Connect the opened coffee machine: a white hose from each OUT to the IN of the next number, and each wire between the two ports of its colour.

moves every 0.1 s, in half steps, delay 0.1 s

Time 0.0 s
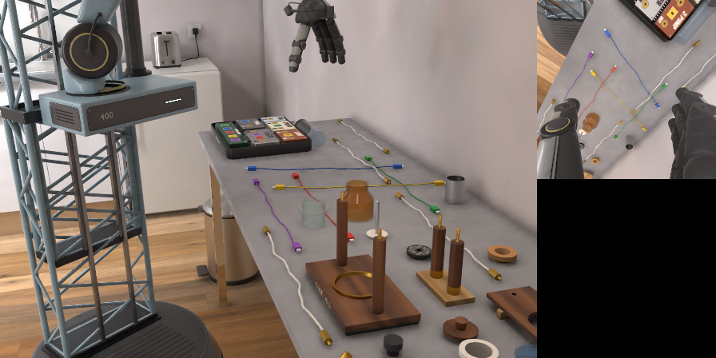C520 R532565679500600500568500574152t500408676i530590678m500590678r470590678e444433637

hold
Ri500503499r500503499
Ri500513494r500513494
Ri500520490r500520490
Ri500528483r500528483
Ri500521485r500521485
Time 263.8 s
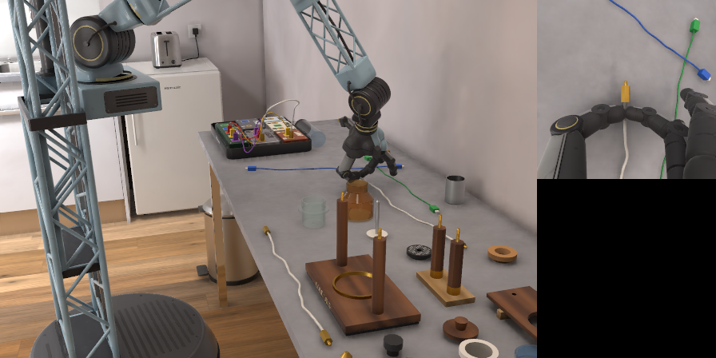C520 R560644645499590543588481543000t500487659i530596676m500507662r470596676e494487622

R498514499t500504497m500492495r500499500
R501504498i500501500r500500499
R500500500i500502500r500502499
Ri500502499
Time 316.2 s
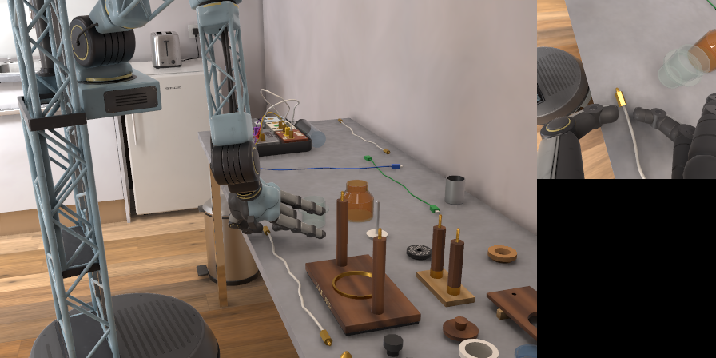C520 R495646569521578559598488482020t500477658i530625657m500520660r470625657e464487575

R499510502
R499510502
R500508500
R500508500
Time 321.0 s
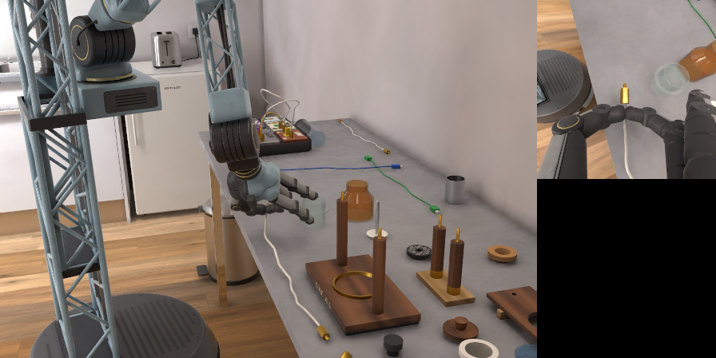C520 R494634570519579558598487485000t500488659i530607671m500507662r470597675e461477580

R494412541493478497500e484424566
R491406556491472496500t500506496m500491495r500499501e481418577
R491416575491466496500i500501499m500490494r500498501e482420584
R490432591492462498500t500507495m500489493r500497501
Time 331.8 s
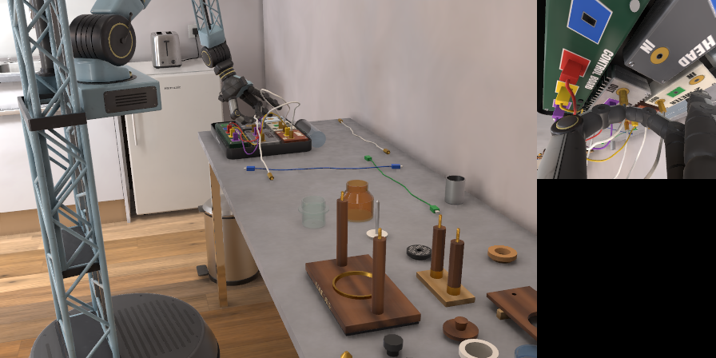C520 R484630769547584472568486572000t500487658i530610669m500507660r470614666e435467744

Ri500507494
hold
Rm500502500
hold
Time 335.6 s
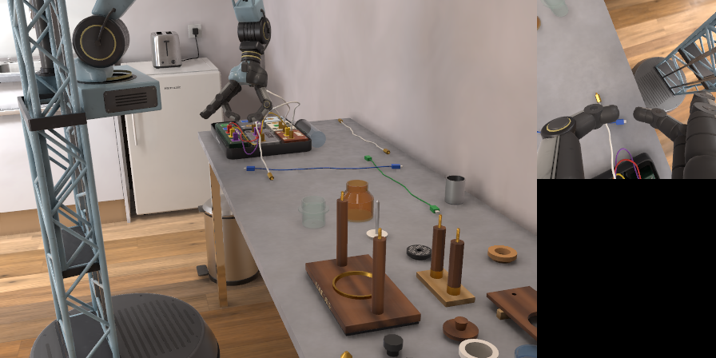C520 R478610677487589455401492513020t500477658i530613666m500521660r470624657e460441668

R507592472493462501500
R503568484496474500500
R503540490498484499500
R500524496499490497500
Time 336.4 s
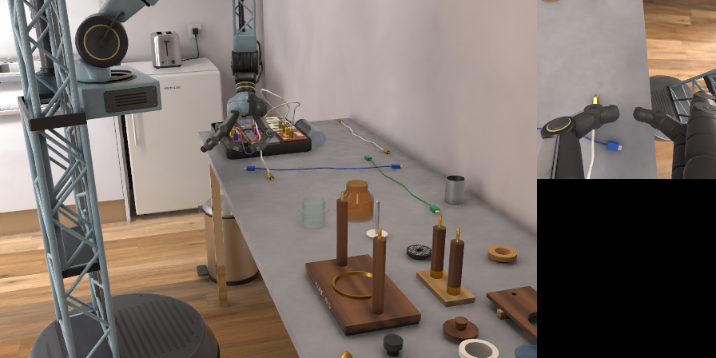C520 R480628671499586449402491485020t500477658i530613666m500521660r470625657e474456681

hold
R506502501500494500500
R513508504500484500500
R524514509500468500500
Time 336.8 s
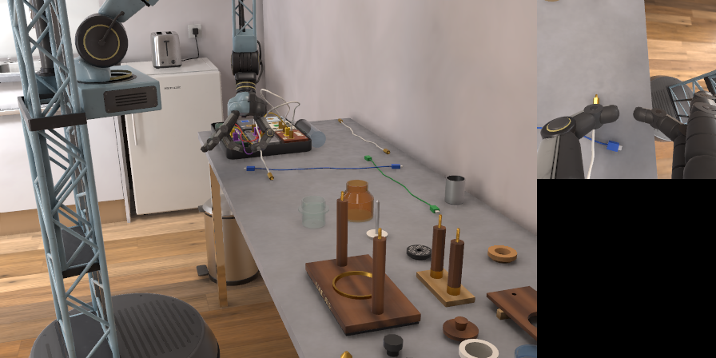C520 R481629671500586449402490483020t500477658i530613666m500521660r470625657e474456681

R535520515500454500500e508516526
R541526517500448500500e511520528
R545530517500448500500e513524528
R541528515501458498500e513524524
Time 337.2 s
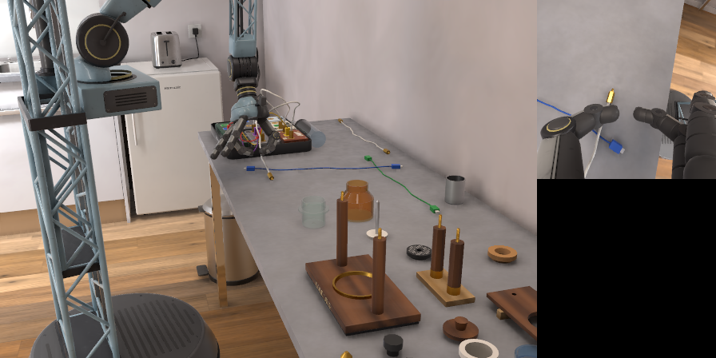C520 R488633674515586452412490454020t500477658i530613666m500521660r470625657e476459685

R532522513501472498500e513520515
R522516506501486498500e512516508
R513510504501492498500e507512503
R507506503
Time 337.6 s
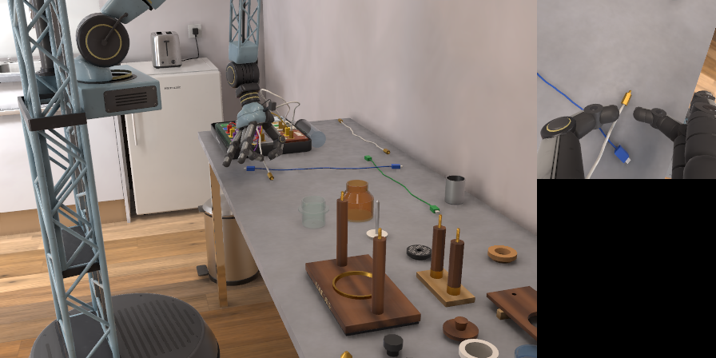C520 R495638676524586456422490439020t500477658i530613666m500521660r470625657e479463688

hold
hold
R500502500
R500514500
R502528501497500501500
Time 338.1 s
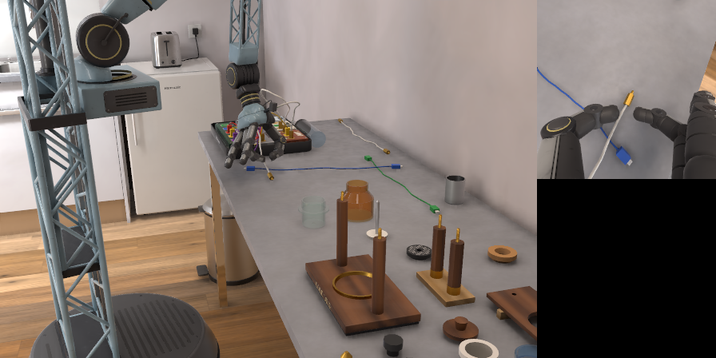C520 R495638677525586456422491438020t500477658i530613666m500521660r470625657e479464689

R502532501
R502530501
R500524500
R500522500
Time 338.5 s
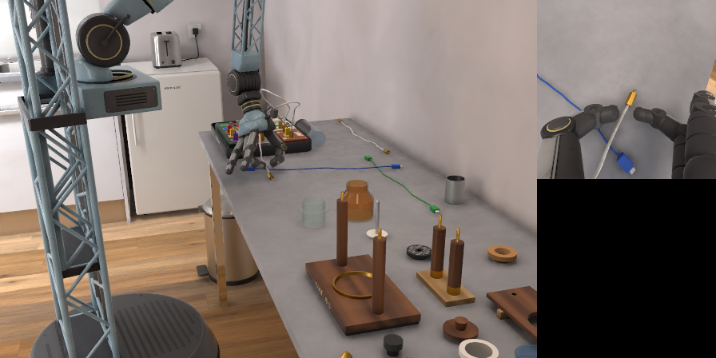C520 R496644677524586455422490438020t500477658i530613666m500521660r470625657e483470691

R500518500
R500512500
R500506500
R500502500
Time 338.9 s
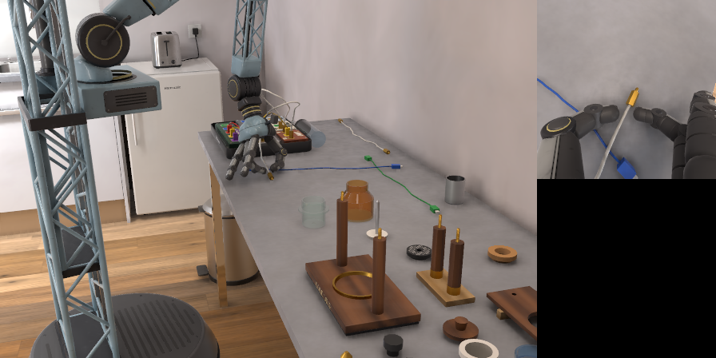C520 R496648677524586455422490438020t500477658i530613666m500521660r470625657e486474693

hold
Rt500505500i500511490m500496500
Rt500506500m500495500
Rm500495500
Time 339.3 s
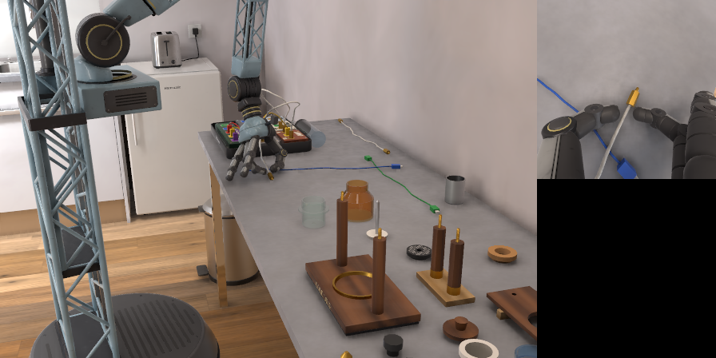C520 R496648677524586455422490438017t500479658i530616665m500519660r470625657e486474693

Rt500504500m500495500
Rt500503500m500495500
Rt500503500m500495500
Rt500504500m500495500
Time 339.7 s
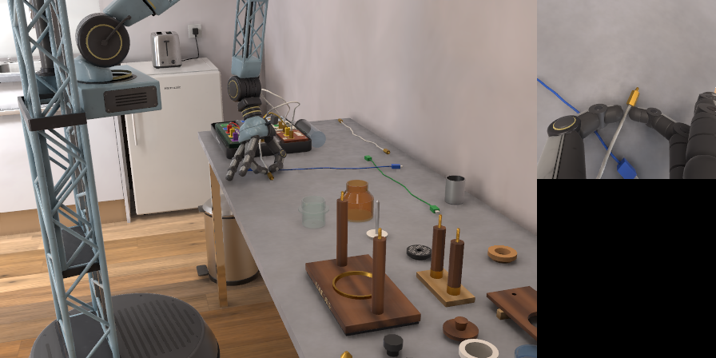C520 R496648677524586455422490438006t500484658i530619662m500513660r470625657e486474693

Rt500504499m500494499
Rt500505499m500494499
Rt500505499m500494499
Rt500500499m500498499
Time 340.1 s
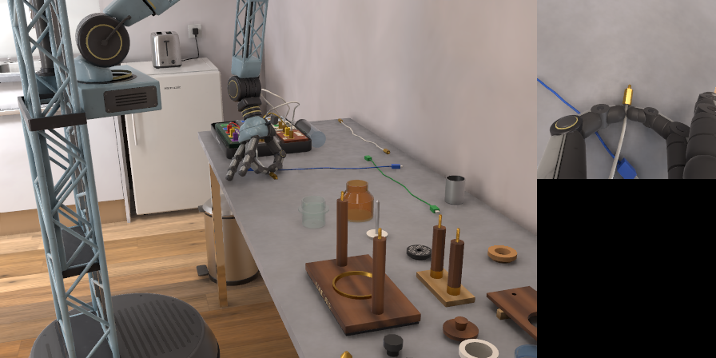C520 R496648677524586455422490438000t500486659i530619662m500509661r470625657e486474693

Rt500503497i500505496m500494496r500498502
Rt500506496i500501499m500489494r500493506
Rt500509495i500496503m500486492r500493506
Ri500492506r500492506
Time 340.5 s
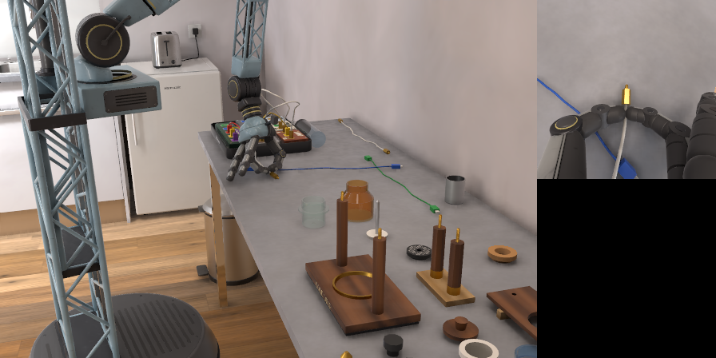C520 R496648677524586455422490438000t500486658i530619662m500508661r470621660e486474693

Ri500494505r500492506
Ri500497502r500492506
Ri500499501r500492505
Rr500492505
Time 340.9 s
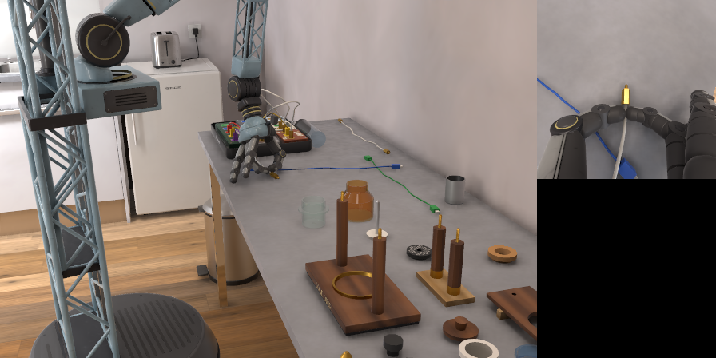C520 R496648677524586455422490438000t500487658i530610669m500508661r470612667e486474693

Rt500507496i500497502m500488493r500492505
R500498500t500508495i500498501m500487492r500492505
R500492500r500492505
R500484500i500498501r500492505
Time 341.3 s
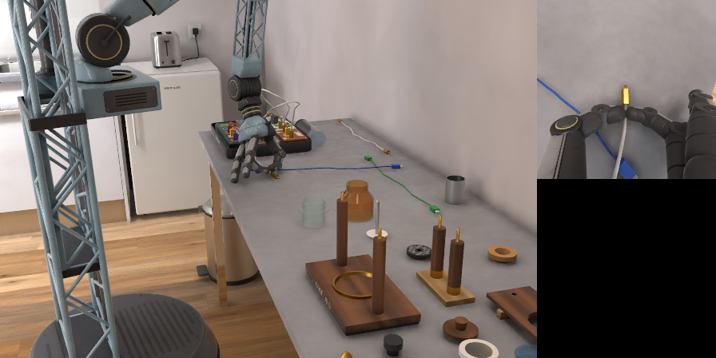C520 R495648677524586455422489438000t500487658i530607671m500508661r470607670e485474693

R500474500i500496502r500492504
R500468500t500506497i500496502m500490495
R502464501t500504498i500496502m500493497r500496502
R500470500i500496502r500497501
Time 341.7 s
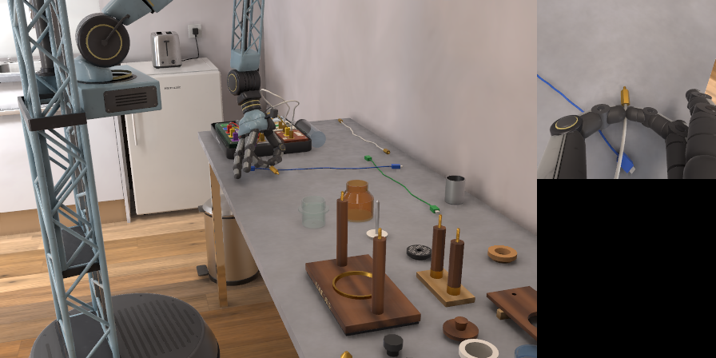C520 R496642677525586455422490438000t500487658i530603673m500508661r470598675e482469691

Rm500493496r500498501
hold
Ri500498501r500501499
hold
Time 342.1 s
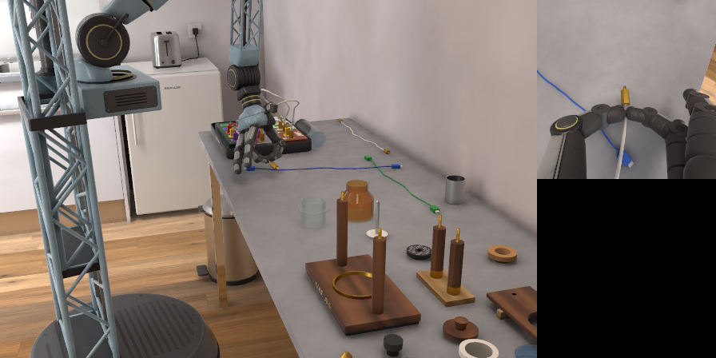C520 R496639677524586455422490438000t500486659i530600674m500508661r470596676e480466690

hold
R491484500500504500500e493488492
R481468502500508500500r500501500e479472488
R467446504501514498500e462452486
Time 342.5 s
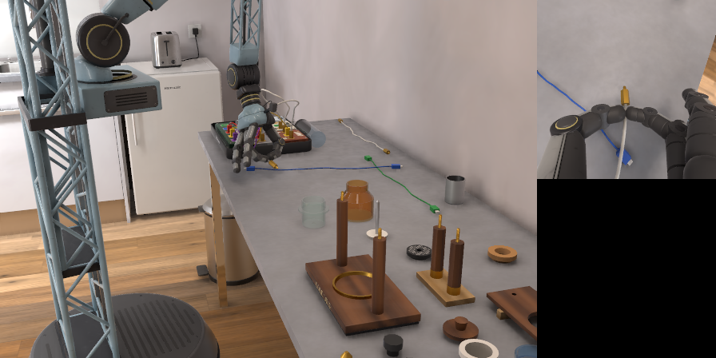C520 R494638677524586455421490439000t500486659i530599675m500508661r470597675e479465690

R457434506500518500500e447440486
R447414508498522499500t500505497i500499500m500492495r500499501e433426479
R440402509497528501500t500506497i500498500m500491495r500498501
R439396515500538500500t500507496i500498501m500490494
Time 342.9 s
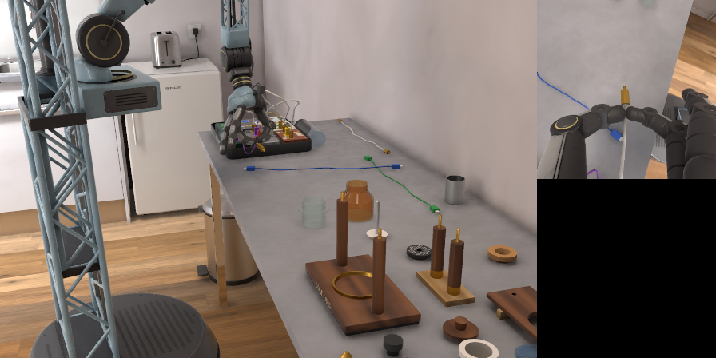C520 R485622678519586452414491450000t500486659i530598675m500508661r470598675e469453687

R445402522502546501500i500498501m500489493r500498501
R463420531502554501500t500508495i500498501m500488492
R480438537503562499500m500487492
R495450544504568497500r500499500
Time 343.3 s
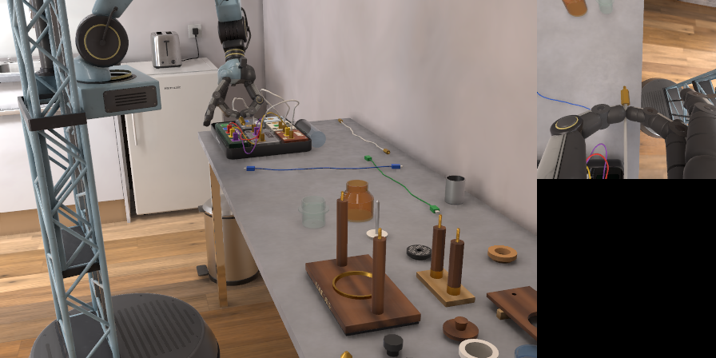C520 R475604683503586449402492481000t500487658i530596676m500508661r470596676e453438679

R497452547502574496500
R497452547502576496500
R497452547502576496500
R495452547503574495500
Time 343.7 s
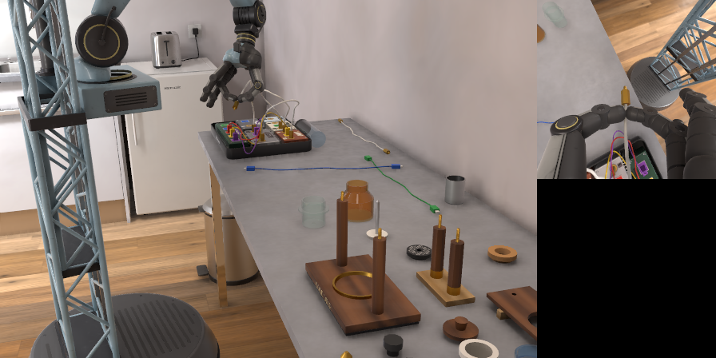C520 R474594693481587455405496532000t500487658i530595676m500508661r470595676e449436676

R495452547501574494500
R496454551501576494500
R496458556501576494500
R493468565504574491500
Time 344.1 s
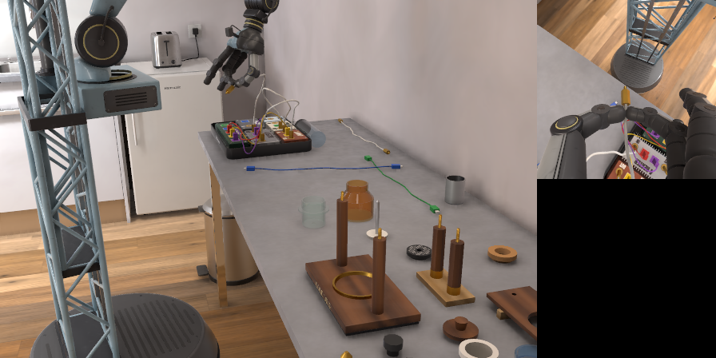C520 R472584703466589470434500575000t500487658i530595676m500508661r470595676e445433673

R493476579504574487500
R491484589505574485500
R490488595504572482500
R488490599501572479500
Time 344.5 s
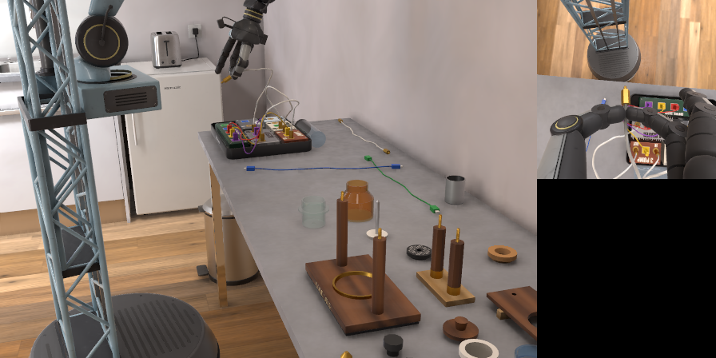C520 R470580720465593491480502598000t500487658i530595676m500508661r470595676e439430673

R488490600499572479500
R489492597498568481500
R490494591495564482500
R492500582493556481500
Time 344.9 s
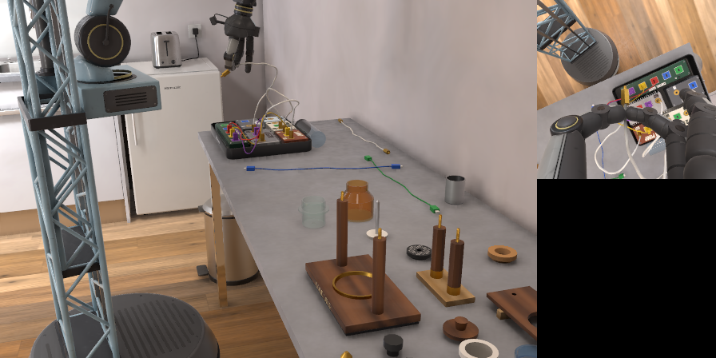C520 R468578740477597503529504596000t500487658i530595676m500508661r470595676e431427678

R492510576494544480500
R496520569492538479500
R498528565492532476500e499514548
R498536564490526475500e510520553
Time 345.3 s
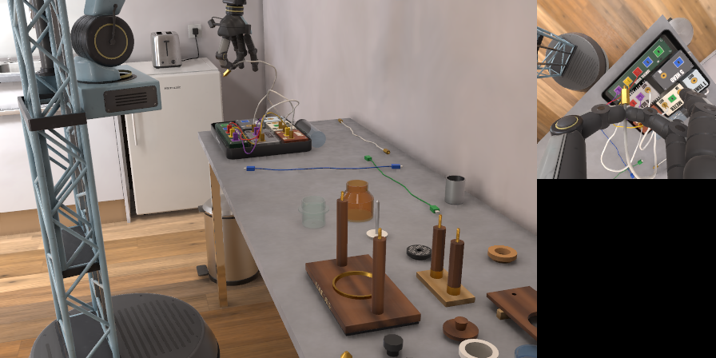C520 R467581755492600502558503581000t500487658i530595676m500508661r470595676e427428687

R502542561491520473500e514526564
R502546561489518472500e511532574
R501550563487520472500e512540586
R503552563482520472500e515550594
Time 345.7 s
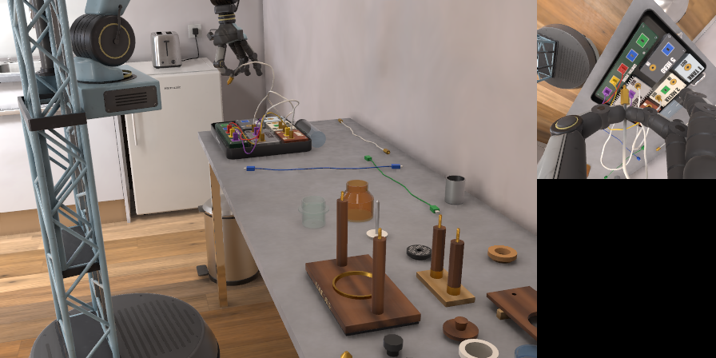C520 R468590768510599494570498571000t500487658i530595676m500508661r470595676e429433700

R505554564482520472500e517560599
R509562560481520471500e509572611
R516572554479518470500
R522578551478516472500
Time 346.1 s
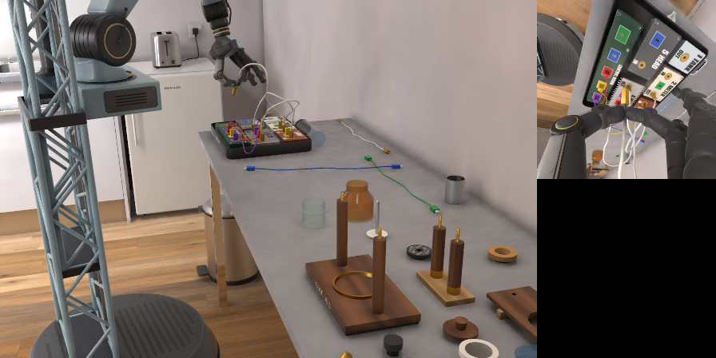C520 R470601780526594478579492560000t500487658i530595676m500508661r470595676e433445720

R528582540478512476500
R532578526479508479500
R527566517484504483500
R519548511488502488500
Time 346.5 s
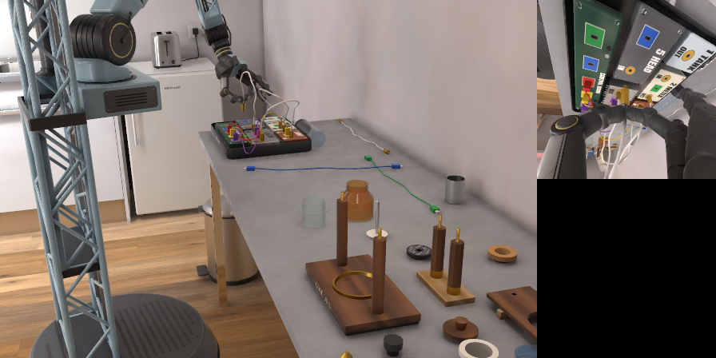C520 R476617787537584462583488555000t500487658i530595676m500508661r470595676e431464743

R513528506493502492500i500499500m500488493
R508516502496500494500t500507496m500489493r500499500
R504506502t500505497m500492495
Rt500504498i500501500m500493496r500501500
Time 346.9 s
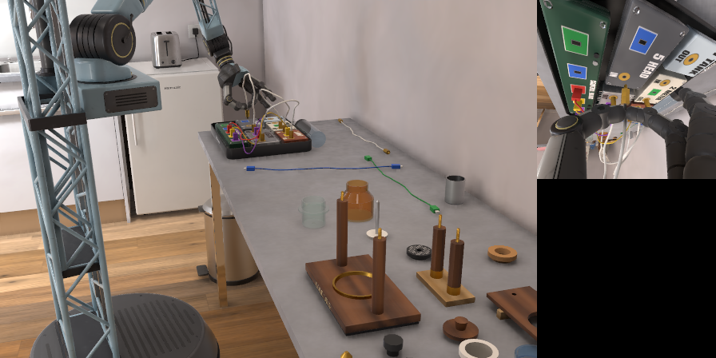C520 R478622788541580457583487554000t500487658i530594676m500508661r470594676e430474751

Ri500502499r500502499
R501500498i500503499r500503499
hold
hold
